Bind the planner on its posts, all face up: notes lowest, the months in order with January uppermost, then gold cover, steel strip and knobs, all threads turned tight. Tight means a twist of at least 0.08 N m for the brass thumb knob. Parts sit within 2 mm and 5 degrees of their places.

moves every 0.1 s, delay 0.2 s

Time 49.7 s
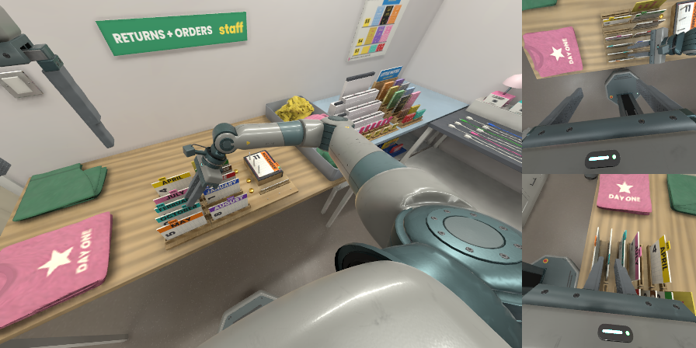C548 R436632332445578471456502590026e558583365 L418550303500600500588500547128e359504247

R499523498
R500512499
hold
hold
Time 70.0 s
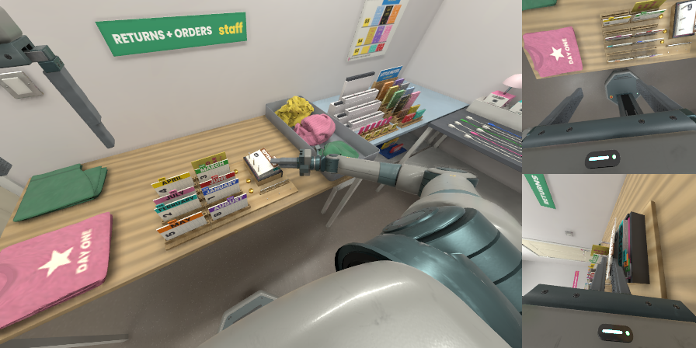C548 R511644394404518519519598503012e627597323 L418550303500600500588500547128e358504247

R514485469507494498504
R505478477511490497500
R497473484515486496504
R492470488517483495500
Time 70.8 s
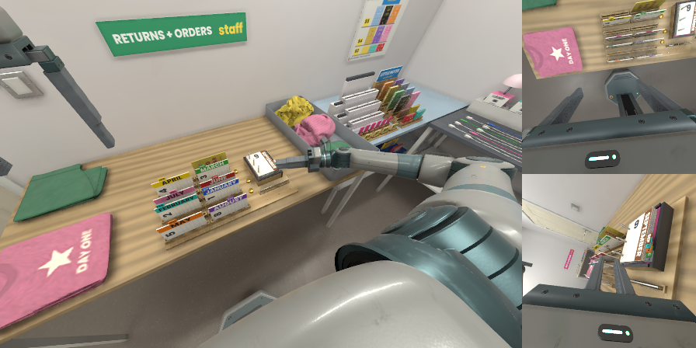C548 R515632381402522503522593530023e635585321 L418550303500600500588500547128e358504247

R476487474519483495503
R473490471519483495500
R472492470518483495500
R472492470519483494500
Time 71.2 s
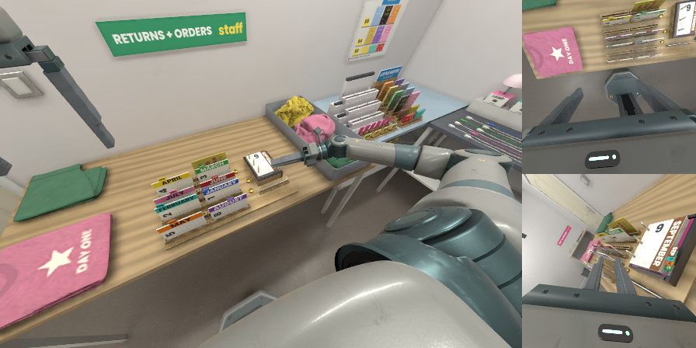C548 R509627374405529490519583552026e633582325 L418550303500600500588500547128e358504247

R472492470519483494500
R472492470519483494500
R473493470519482494500
R474494472519482494500
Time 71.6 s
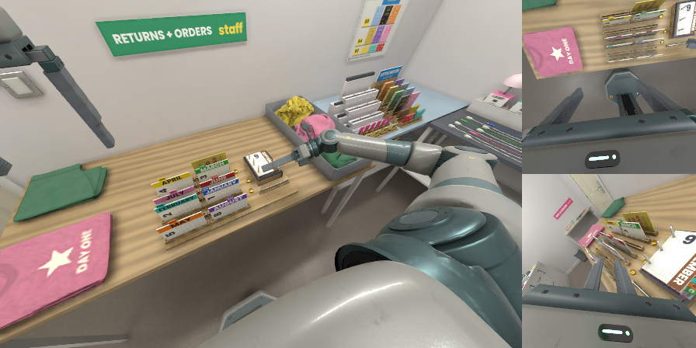C548 R500625365410537480512569572026e629583329 L418550303500600500588500547128e358504247

R476495473519483494500
R479498477519483494500
R482501480518483494500
R485504482518483494500
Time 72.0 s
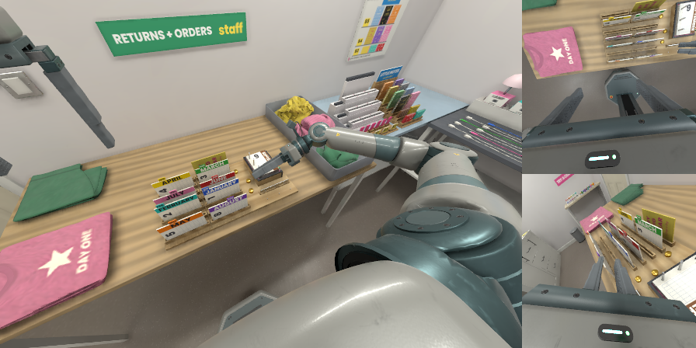C548 R492623356417548472501552586026e623585335 L418550303500600500588500547128e358504247

R487505484518483494500
R487506484519483495500
R487506485519483495500
R487506485519483494500
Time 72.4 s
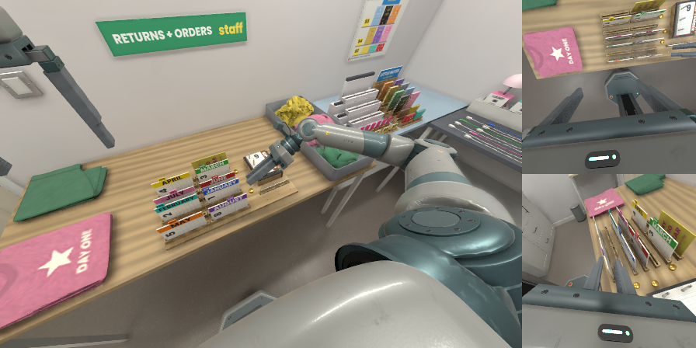C548 R487625350426559468486534593026e616587340 L418550303500600500588500547128e358504247

R487506486519483494500
R487505486519483494500
R487507487518483495500
R486515487515486495500
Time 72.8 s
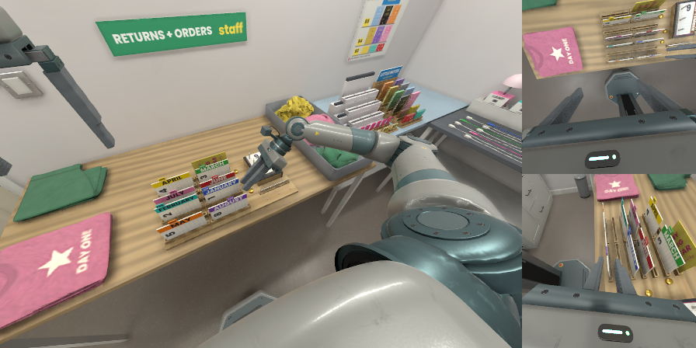C548 R483627346436570468470515594026e609588346 L418550303500600500588500547128e358504247

R486525488511490496500
R488535490507494498500
R492539493e490517498
R496533496
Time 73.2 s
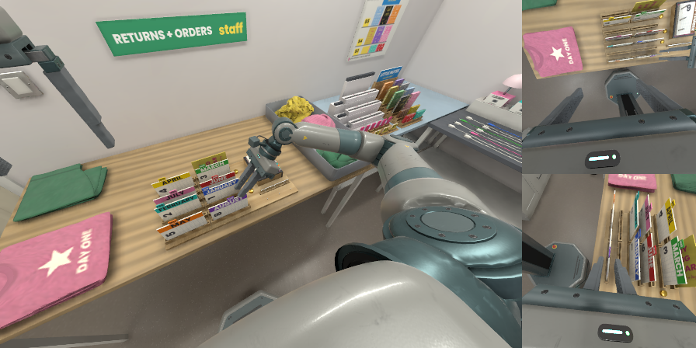C548 R479632342445578471456502590026e600590350 L418550303500600500588500547128e358504247

R498523498
R499512499
hold
hold
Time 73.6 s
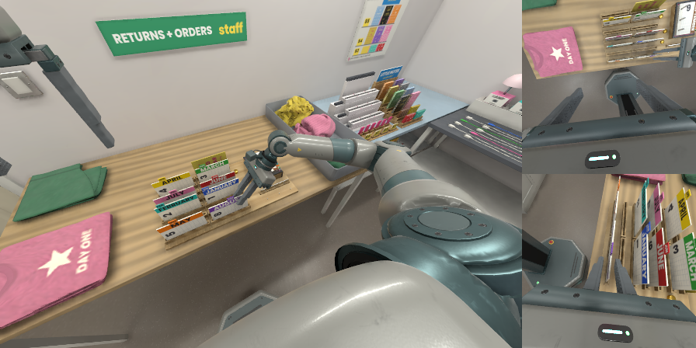C548 R477642341445579472455500589026e598595349 L418550303500600500588500547128e358504247

R500499499500500500474
hold
hold
hold
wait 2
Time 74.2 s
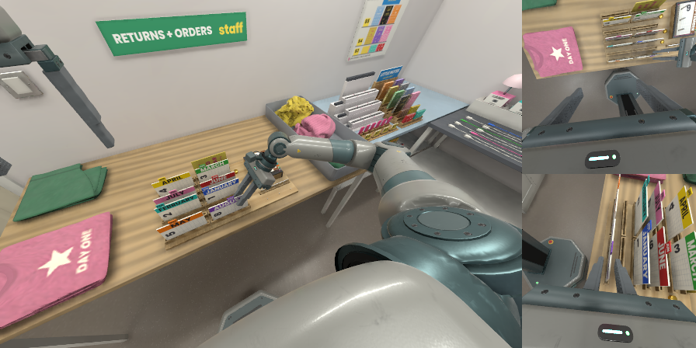C548 R477643341445579472455500589026e598596349 L418550303500600500588500547128e358504247

hold
hold
R501492498
R501483498
R501465498
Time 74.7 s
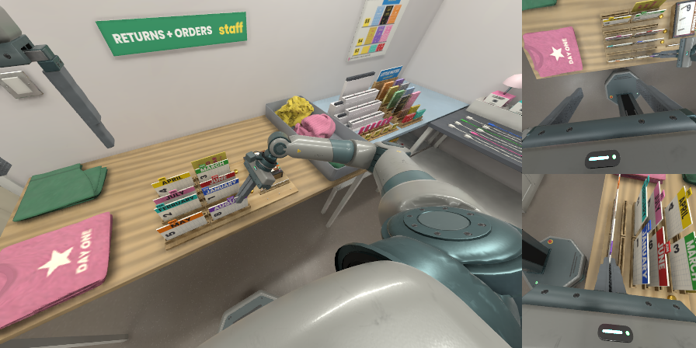C548 R477643341445579472455500589002e598595349 L418550303500600500588500547128e358504247

R500449498
R500437498498502500500
R500433499496503501500
R500436500491507503500
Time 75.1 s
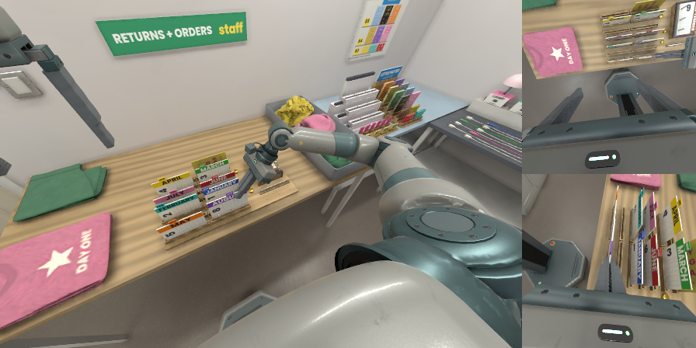C548 R477630341445579472455500589002e597590352 L418550303500600500588500547128e358504247

R501442502487511504500
R502449505484514505500
R505456508482516506500
R511469517481516506500
